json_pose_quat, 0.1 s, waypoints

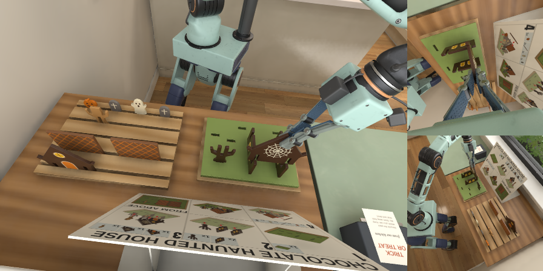R 434 418 169, 12 -34 -93, 93 36 -1, 7. Camera 772 340 545, -54 -21 -81, -45 89 7
{"arm": {"position": [0.434, 0.418, 0.169], "rotation": [0.148, 0.557, 0.810, -0.107], "gripper": 0.007}}

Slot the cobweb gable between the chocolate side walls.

{"arm": {"position": [0.434, 0.418, 0.164], "rotation": [0.150, 0.557, 0.810, -0.105], "gripper": 0.000}}
